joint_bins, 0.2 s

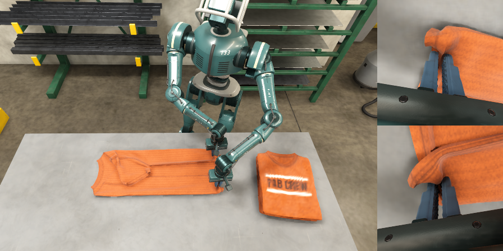R joints 57 -15 -87 59 56 -83 46, 394 153 818, 1 1 -100, 48 -88 0, 7. L joints 66 30 -85 61 75 -73 -119, 558 229 818, 1 0 -100, 48 -88 1, 8. Torso joints 455. Base. Camera 1119 271 1974, -58 -22 -79, -39 92 3

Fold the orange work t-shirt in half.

130 129 129 132 129 125 130 11 130 130 129 131 129 125 129 12 128 128 128 128
